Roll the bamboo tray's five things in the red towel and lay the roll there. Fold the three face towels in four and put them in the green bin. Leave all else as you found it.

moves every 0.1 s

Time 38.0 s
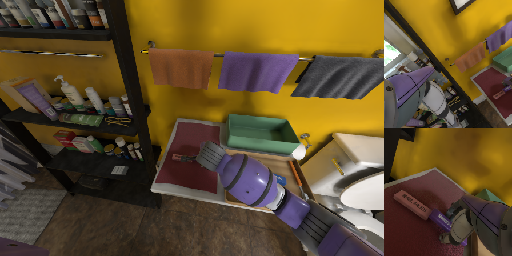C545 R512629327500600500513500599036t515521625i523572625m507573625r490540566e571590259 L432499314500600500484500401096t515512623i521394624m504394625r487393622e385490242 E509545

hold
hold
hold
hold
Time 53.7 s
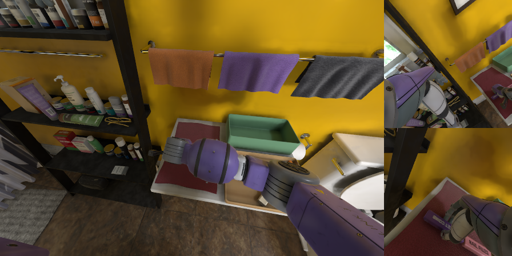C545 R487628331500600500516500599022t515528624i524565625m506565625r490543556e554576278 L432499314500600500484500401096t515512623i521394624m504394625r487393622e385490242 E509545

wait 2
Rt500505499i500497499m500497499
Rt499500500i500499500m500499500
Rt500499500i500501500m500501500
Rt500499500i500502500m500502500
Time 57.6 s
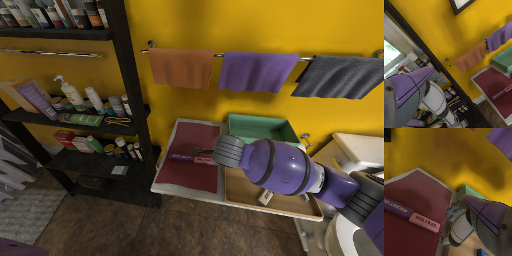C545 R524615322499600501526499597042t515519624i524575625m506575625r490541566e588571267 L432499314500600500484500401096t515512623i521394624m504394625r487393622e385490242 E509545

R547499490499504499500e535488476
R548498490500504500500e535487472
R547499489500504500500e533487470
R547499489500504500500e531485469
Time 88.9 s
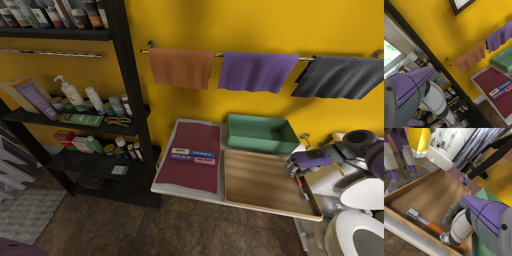C545 R606627306501600500401501517014t515522624i523552624m506550624r490541561e615552239 L432499311500600500483500401096t515512623i521394624m504394625r487393622e385489240 E509545

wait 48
R498505499
R498504499t500505500i501505501m500506501r500500501
R499503500t500503500i501513501m500514501r500499504
R500502500t500502500i501516501m500517501r500499505
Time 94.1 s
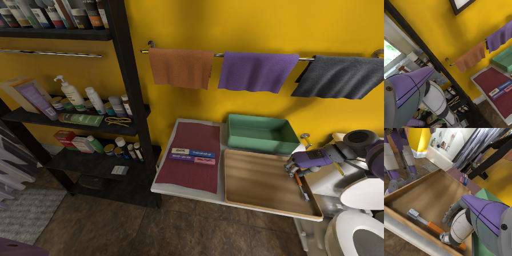C545 R606627305501600500401501517020t515522624i524557625m506557625r490541562e615552239 L432499311500600500483500401096t515512623i521394624m504394625r487393622e385489239 E509545

R501501500i500512501m500513501r500499504
hold
R500501500t500502501m500502500r500500501
hold
Rt499502501
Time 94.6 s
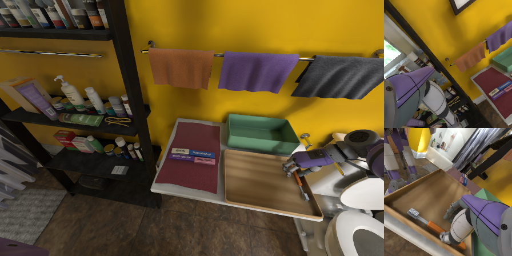C545 R606626305501600500401501517031t515523625i524569626m506569625r490540566e615552239 L432499311500600500483500401096t515512623i521394624m504394625r487393622e385489239 E509545

hold
Rt499502500
hold
Rt499502499
hold
Rt499502499
R498502500
hold
R497501500
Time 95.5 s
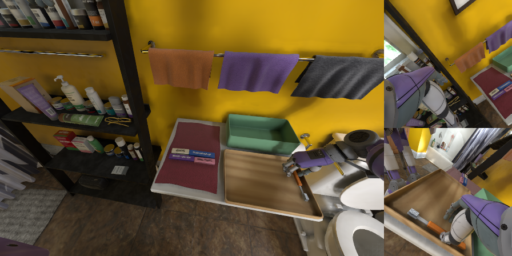C545 R606626305501600500401501517031t515523624i524569626m506569625r490540566e615552239 L432499311500600500483500401096t515512623i521394624m504394625r487393622e385489239 E509545

R496501500t499503500
R495502501t500503500
R496502501t500503500
R496501500
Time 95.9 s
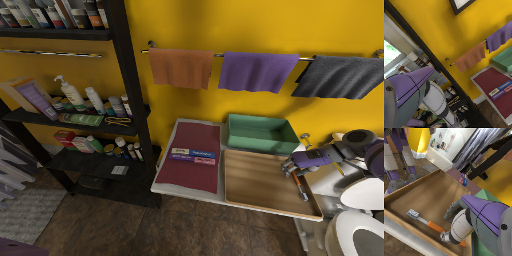C545 R604626306500600500401500517030t514525624i524569626m506569625r490540566e615552239 L432499311500600500483500401096t515512623i521394624m504394625r487393622e385489239 E509545

R496502500
R496502500
hold
R498502500t501504499
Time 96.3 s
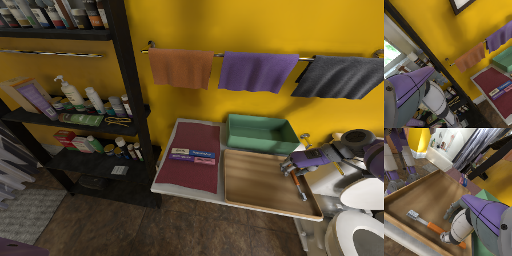C545 R603626306501600500401501517031t514523625i524569626m506569625r490540566e615552239 L432499311500600500483500401096t515512623i521394624m504394625r487393622e385489239 E509545

hold
hold
R499501500t501503500
R500500500
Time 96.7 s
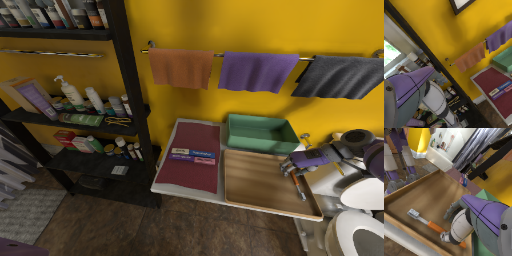C545 R602627310500600500401500516030t515524624i524569626m506569625r490540566e615553243 L432499314500600500484500401096t515512623i521394624m504394625r487393622e385490242 E509545

R501499500
R502498500t501503500
R503498499
R504500499t501499500
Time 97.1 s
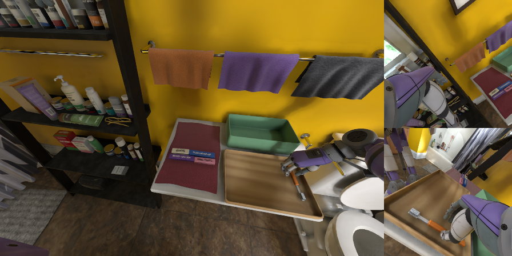C545 R603626310500600500401500516027t515527624i524569626m506569625r490540566e615553243 L432499314500600500484500401096t515512623i521394624m504394625r487393622e385490242 E509545

R503502499t500497500
R502503500
R501504500
R501505500
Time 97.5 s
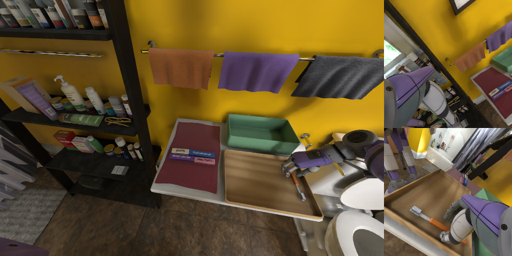C545 R604628310500600500401500516030t515524624i524569626m506569625r490540566e615553244 L432499314500600500484500401096t515512623i521394624m504394625r487393622e385490242 E509545

R500504500
R500503500
hold
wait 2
Rt500505500i500494500m500495500
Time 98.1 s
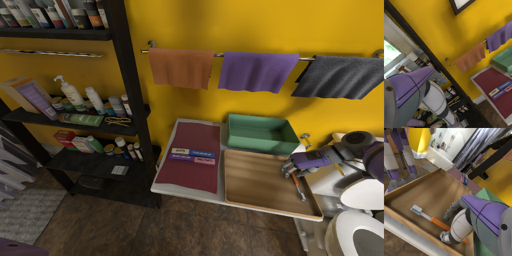C545 R604629310500600500401500516030t515524624i524569626m506569625r490540566e614554244 L432499314500600500484500401096t515512623i521394624m504394625r487393622e385490242 E509545

hold
Rt500505500i500494500m500495500
Rt500504500i500494500m500495500
Rt499504500i500494500m500495500
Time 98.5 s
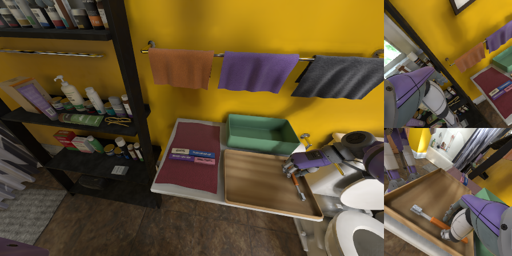C545 R604629310500600500401500516018t516530624i524562626m506563625r490540566e614554244 L432499314500600500484500401096t515512623i521394624m504394625r487393622e385490242 E509545

Rt499504500i500494500m500495500
Rt500504500i500494500m500495500
Rt500499500i500499500m500495500
Rt500504499i499497499m500499499
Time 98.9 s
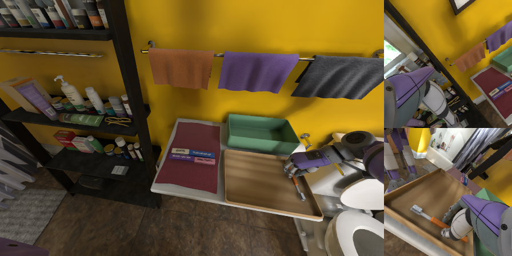C545 R604629310500600500401500516012t515531625i524557627m506558626r490540566e614554244 L432499314500600500484500401096t515512623i521394624m504394625r487393622e385490242 E509545

Rt501509497i499495498m500498498r500500498
Rt501514496i499494498m500497498r500500497
Rm500495497
Ri498493498r500500497
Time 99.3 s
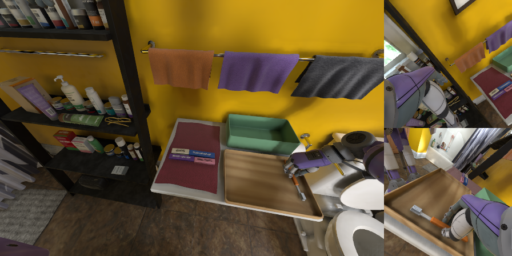C545 R604629310500600500401500516010t515533624i524557626m507558625r490540563e614554244 L432499314500600500484500401096t515512623i521394624m504394625r487393622e385490242 E509545

Rr500500497
Ri499493497m499495498
Ri499493497r500500497
hold
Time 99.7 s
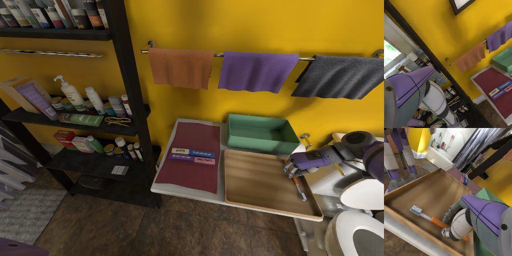C545 R604629310500600500401500516010t515533624i524556626m506558625r490540560e614554244 L432499314500600500484500401096t515512623i521394624m504394625r487393622e385490242 E509545

R500499500
R499497500r500501498
R499494500
R499490500
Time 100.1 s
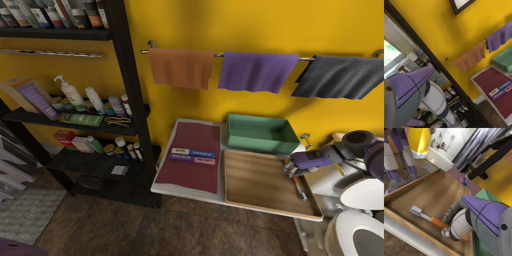C545 R604628310500600500401500516010t514533624i524556626m506558625r490541557e615553244 L432499314500600500484500401096t515512623i521394624m504394625r487393622e385490242 E509545

R498487500500501500500r500501499
R495484500500503501500
R489484502500506501500e506489492
R482486503500508502500
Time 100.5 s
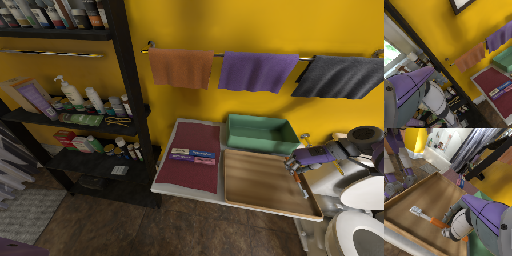C545 R601621310500600500402500521010t514533624i524556626m506558625r490542556e617550241 L432499314500600500484500401096t515512623i521394624m504394625r487393622e385490242 E509545

R476489504500511502500
R469491505501515503500
R464493506502517503500
R462494506502518503500
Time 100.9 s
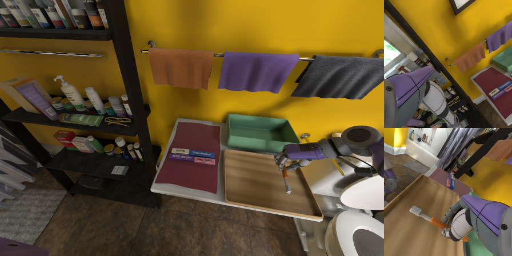C545 R591618312497600501407497537010t514533624i524556626m506558625r490542556e619548236 L432499314500600500484500401096t515512623i521394624m504394625r487393622e385490242 E509545

R462494506501518503500
R462494506501518503500
R461495507502518503500e501495500
R460495506503518503500
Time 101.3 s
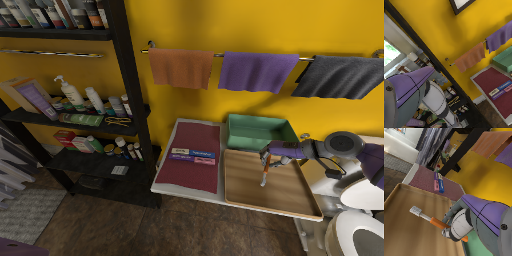C545 R575616315494600504420493560010t514533624i524556626m506558625r490542556e619547234 L432499314500600500484500401096t515512623i521394624m504394625r487393622e385490242 E509545

R460494506503518503500
R460494506502518503500t503513496r500501499
R460495506502518502500
R460497507503519502500
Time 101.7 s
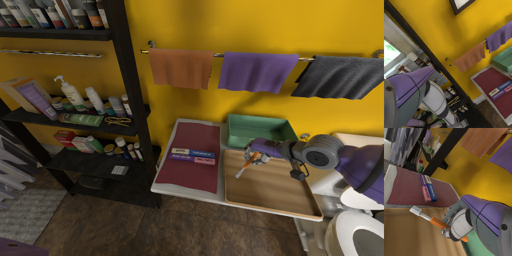C545 R559613314493599509438488578010t515533624i524557626m506558625r490543556e618547234 L432499311500600500483500401096t515512623i521394624m504394625r487393622e385489239 E509545

R460499507504519503500
R460501508505519503500
R461502508505518502500
R459503508505519502500e472535524
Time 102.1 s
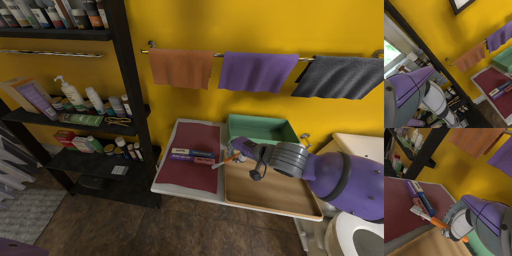C545 R539613317493598517464481592010t515533624i524557626m506558625r490543555e611560241 L432499311500600500483500401096t515512623i521394624m504394625r487393622e385489239 E509545

R460503508505518502500
R459504508505518501500
R460504508505519501500
R460504508505518500500
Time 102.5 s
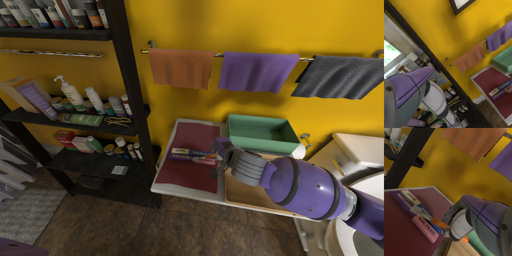C545 R522614325496597525489474596010t515533624i524557626m506558625r490543555e595575255 L432499314500600500484500401096t515512623i521394624m504394625r487393622e385490242 E509545

R460504506505517500500e448527522
R464506505504516500500e450521519
R471508505503513500500
R476510504503510499500
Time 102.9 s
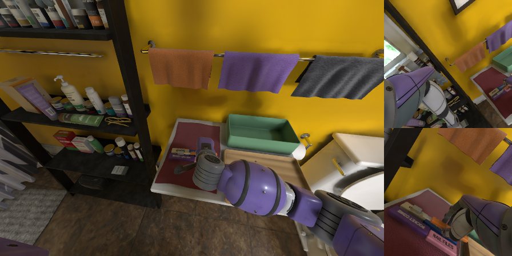C545 R507617328501595531511469594010t515533624i524557626m506558625r490543555e575585263 L432499314500600500484500401096t515512623i521394624m504394625r487393622e385490242 E509545

R484510503503507499500t501512496
R491510501502504500500
R496509501501502500500
R498506501
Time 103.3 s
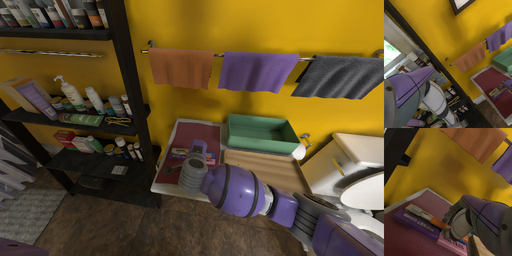C545 R502620329504594534518466592010t515533624i524557626m506558625r490543555e567588263 L432499314500600500484500401096t515512623i521394624m504394625r487393622e385490242 E509545

R499504500500501500500
hold
hold
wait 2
R500501500
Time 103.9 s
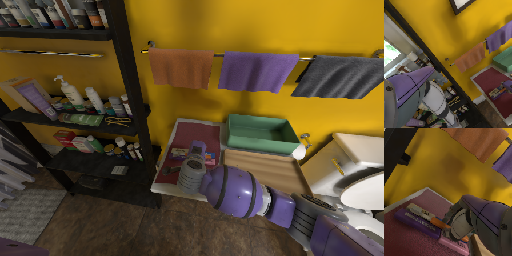C545 R502621329504594534519466592010t515533624i524557626m506558625r490543555e567589263 L432499314500600500484500401096t515512623i521394624m504394625r487393622e385490242 E509545

R500503500
R500505500
R500505500
R500504500
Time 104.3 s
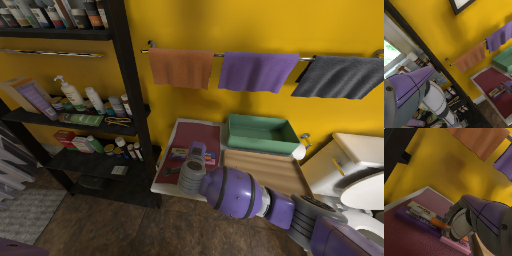C545 R502623329505594534519466592010t515533624i524557626m506558625r490543555e566589262 L432499314500600500484500401096t515512623i521394624m504394625r487393622e385490242 E509545

R500503500
hold
R500501500
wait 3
Rt501506499i499496499m500498499
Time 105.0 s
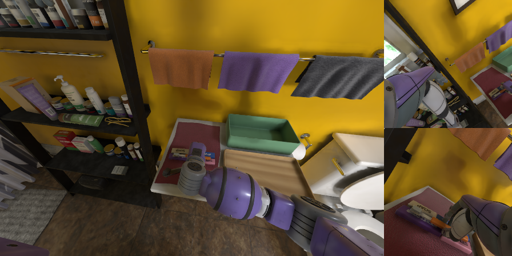C545 R502624329504594534519466592010t515533624i524557626m506558625r490543555e566589262 L432499314500600500484500401096t515512623i521394624m504394625r487393622e385490242 E509545

Rt500499500i500499500m500499500
Ri500501500m500501500
Rt500499500i500502500m500502500
Rt500499500i500503500m500503500
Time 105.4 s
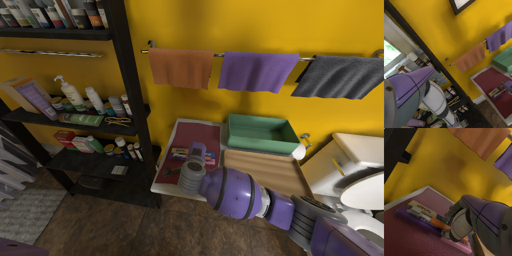C545 R502624329504594534519466592013t514531624i524558626m506560625r490543555e566589262 L432499314500600500484500401096t515512623i521394624m504394625r487393622e385490242 E509545

Rt500498500i500503500m500503500
Rt500496500i500507500m500505500r500498504
Rr500499505
Rr500499506
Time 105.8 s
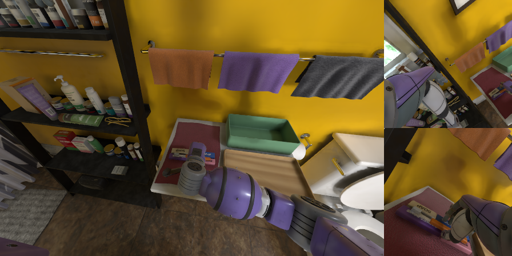C545 R502624329504594534519466592022t514528624i524565626m506565625r490542559e566589262 L432499314500600500484500401096t515512623i521394624m504394625r487393622e385490242 E509545

Ri500501499r500499506
Rt501499500r500499505
hold
Rt501498500
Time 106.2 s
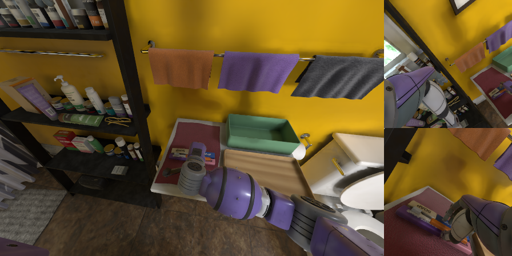C545 R502624329504594534519466592023t515527624i524565625m506565625r490541565e566589262 L432499314500600500484500401096t515512623i521394624m504394625r487393622e385490242 E509545

Rt500499500r500500501
Rt500502500
R500499500t500501500i500501500m500502500
R500497500
R500493499499500500500m500501500
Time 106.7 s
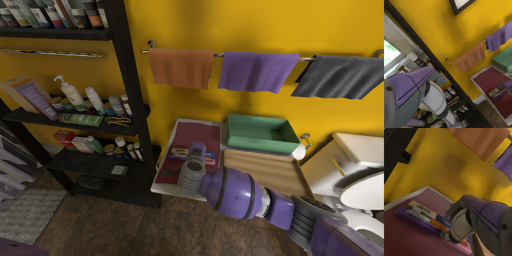C545 R502623329504594534519466592024t515527624i524566625m506567625r490541566e566589262 L432499314500600500484500401096t515512623i521394624m504394625r487393622e385490242 E509545

R500489498e502494505
R502487495498499500500
R505486490496499500500
R508487486494499500500
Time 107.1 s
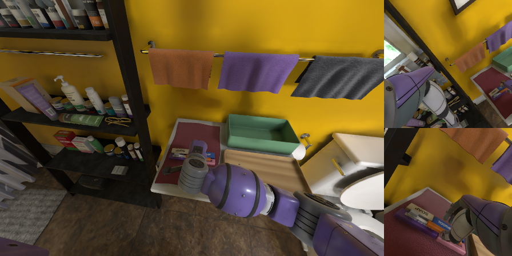C545 R503619326504595531518469593025t515527624i524566625m506567625r490541566e568588263 L432500314500600500484500401096t515512623i521394624m504394625r487393622e385490242 E509545

R509489483493498500500
R508492485494498500500
R506495488496499500500
R503497493
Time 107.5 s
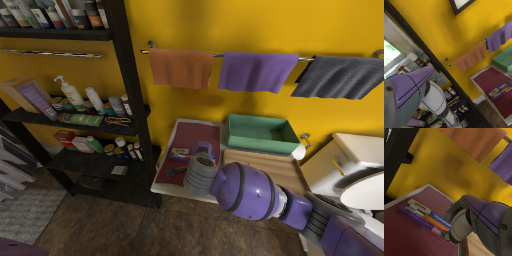C545 R507614316503597523516476596025t515527624i524566625m506567625r490541566e573586258 L432499311500600500483500401096t515512623i521394624m504394625r487393622e385489239 E509545

R502499497499500499500
hold
hold
hold
R501501498499500500500
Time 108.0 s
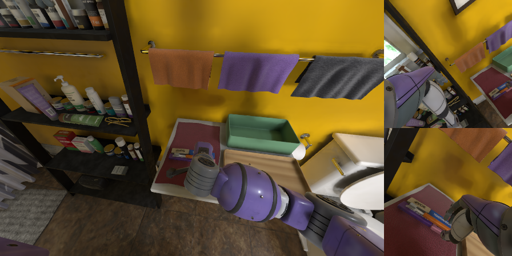C545 R507615319504597523516477596025t515527624i524566625m506567625r490541566e573587262 L432499314500600500484500401096t515512623i521394624m504394625r487393622e385490242 E509545

R502501495498500501500
R504501490497500501500
R507502485496500501500
R509503479495500501500e511500493
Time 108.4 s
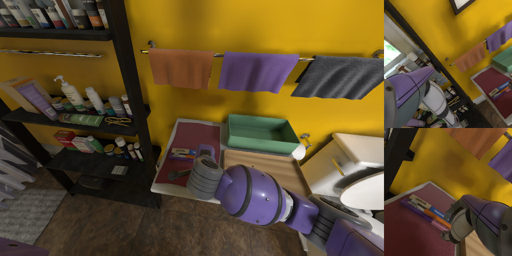C545 R508615315503598519516481597025t515527624i524566625m506567625r490541566e575588260 L432499314500600500484500401096t515512623i521394624m504394625r487393622e385490242 E509545

R511503476494500501500
R512503474493500501500
R512504474493500501500
R510506476493500500500
